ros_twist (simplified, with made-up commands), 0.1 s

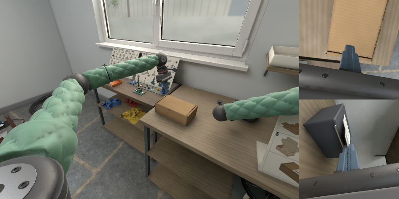R 996 -28 854, 86 -49 -17, 17 -4 98, 0. L 847 426 905, -5 -32 -94, -100 8 2, 0. Base. Camera 139 58 1324, 69 50 -53, 58 -81 0

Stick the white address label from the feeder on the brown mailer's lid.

right_twist: {linear: {x: -0.031, y: 0.005, z: 0.107}, angular: {x: 0.00, y: 0.00, z: 0.00}}
right_gripper: {position: 0.000}
left_twist: {linear: {x: -0.004, y: 0.000, z: 0.004}, angular: {x: 0.00, y: 0.00, z: 0.00}}
left_gripper: {position: 0.000}
cmd_vel: {linear: {x: 0.000, y: 0.000}, angular: {z: 0.00}}
